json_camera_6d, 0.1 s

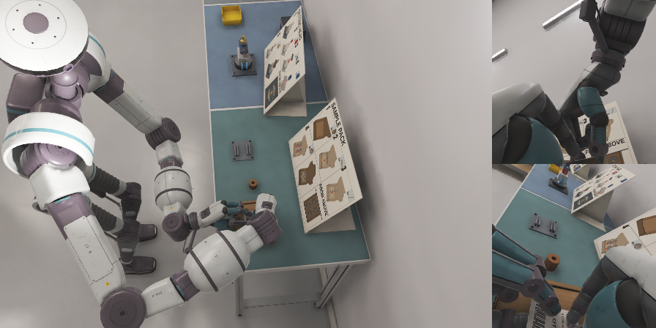R 56 188 1434, -3 47 88, 26 -85 46, 0, tips 22 46 153, 25 71 155, 8 54 93. L -1 187 1426, 92 13 36, -34 71 61, 3, tips 22 -42 152, 24 -76 155, 9 -55 89. Base. Camera 1393, 0 -54 -84
{"right": {"position": [0.056, 0.188, 1.434], "rotation": [-0.964, -0.247, 0.094, 0.262, -0.849, 0.460], "gripper": 0.000, "thumb": [0.022, 0.046, 0.153], "index": [0.025, 0.071, 0.155], "middle": [0.008, 0.054, 0.093]}, "left": {"position": [-0.001, 0.187, 1.426], "rotation": [0.182, 0.687, -0.703, -0.341, 0.715, 0.610], "gripper": 0.003, "thumb": [0.022, -0.042, 0.152], "index": [0.024, -0.076, 0.155], "middle": [0.009, -0.055, 0.089]}, "base": [0.000, 0.000, 0.000]}

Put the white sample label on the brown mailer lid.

{"right": {"position": [0.056, 0.191, 1.438], "rotation": [-0.965, -0.247, 0.093, 0.262, -0.851, 0.455], "gripper": 0.000, "thumb": [0.022, 0.045, 0.153], "index": [0.024, 0.071, 0.155], "middle": [0.009, 0.054, 0.093]}, "left": {"position": [-0.002, 0.189, 1.428], "rotation": [0.182, 0.690, -0.701, -0.337, 0.713, 0.614], "gripper": 0.012, "thumb": [0.022, -0.033, 0.153], "index": [0.024, -0.076, 0.155], "middle": [0.009, -0.055, 0.091]}, "base": [0.000, 0.000, 0.000]}
